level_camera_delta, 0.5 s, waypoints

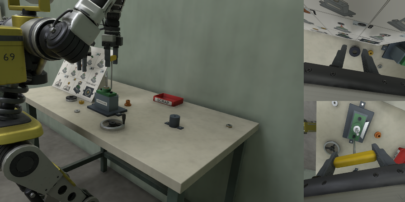R -168 156 1034, 0 100 0, 19 0 98, 83. L -361 230 1243, 0 100 0, 75 0 -66, 38. Base. Camera 388, 2 30 95, 100 -6 0

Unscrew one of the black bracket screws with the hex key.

R500508499500500500490 L500500500
